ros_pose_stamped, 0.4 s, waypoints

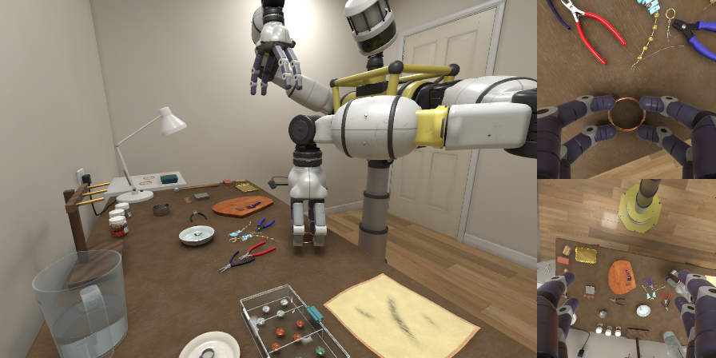R 571 0 509, 0 0 -100, -33 94 0, 202, tips 29 -117 235, 29 116 235, -29 116 235, -29 -116 235. L 616 403 13, 1 0 -100, -35 -94 0, 41, tips 30 34 211, 29 -33 210, -29 -30 210, -29 32 210. Camera 935 1043 381, -29 -93 -24, -95 31 -2
right_pose: {position: {x: 0.5712, y: -0.0002, z: 0.5087}, orientation: {x: 0.169, y: -0.986, z: 0.000, w: 0.000}}
right_gripper: {position: 0.2017}
right_thumb: {thumb_x: 0.0295, thumb_y: -0.1167, thumb_z: 0.2346}
right_index: {index_x: 0.0295, index_y: 0.1164, index_z: 0.2347}
right_middle: {middle_x: -0.0295, middle_y: 0.1165, middle_z: 0.2347}
right_ring: {ring_x: -0.0295, ring_y: -0.1165, ring_z: 0.2347}
left_pose: {position: {x: 0.6163, y: 0.4028, z: 0.0125}, orientation: {x: -0.984, y: 0.178, z: -0.003, w: 0.001}}
left_gripper: {position: 0.0411}
left_thumb: {thumb_x: 0.0295, thumb_y: 0.0341, thumb_z: 0.2107}
left_index: {index_x: 0.0295, index_y: -0.0326, index_z: 0.2102}
left_middle: {middle_x: -0.0295, middle_y: -0.0304, middle_z: 0.2103}
left_ring: {ring_x: -0.0295, ring_y: 0.0323, ring_z: 0.2102}

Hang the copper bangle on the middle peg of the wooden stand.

right_pose: {position: {x: 0.5713, y: -0.0004, z: 0.5086}, orientation: {x: 0.169, y: -0.986, z: 0.000, w: 0.000}}
right_thumb: {thumb_x: 0.0295, thumb_y: -0.1166, thumb_z: 0.2347}
right_index: {index_x: 0.0295, index_y: 0.1163, index_z: 0.2347}
right_middle: {middle_x: -0.0295, middle_y: 0.1163, middle_z: 0.2347}
right_ring: {ring_x: -0.0295, ring_y: -0.1163, ring_z: 0.2347}
left_pose: {position: {x: 0.6380, y: 0.3967, z: 0.0713}, orientation: {x: -0.975, y: 0.218, z: -0.035, w: 0.042}}
left_gripper: {position: 0.0266}
left_thumb: {thumb_x: 0.0295, thumb_y: 0.0316, thumb_z: 0.2092}
left_index: {index_x: 0.0295, index_y: -0.0293, index_z: 0.2092}
left_middle: {middle_x: -0.0295, middle_y: -0.0259, middle_z: 0.2085}
left_ring: {ring_x: -0.0295, ring_y: 0.0292, ring_z: 0.2086}
